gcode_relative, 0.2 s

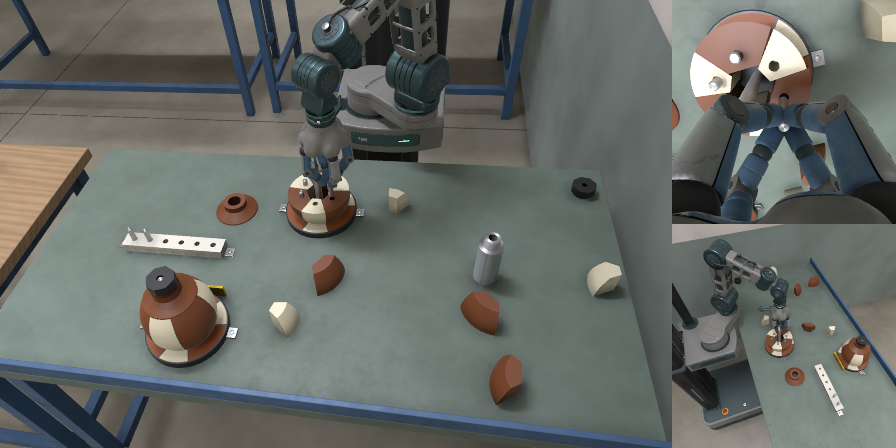R 419 -55 988, 1 1 -100, 86 50 1, 7, tips 0 -12 157, 12 0 157, 0 13 157, -14 0 156. Base. Camera 1253 166 1785, -65 -17 -74, -16 98 -9

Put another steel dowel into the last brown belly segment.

G91 G1 X0.0 Y0.2 Z-1.2 A0.5 B-0.2 C0.0 S0.0
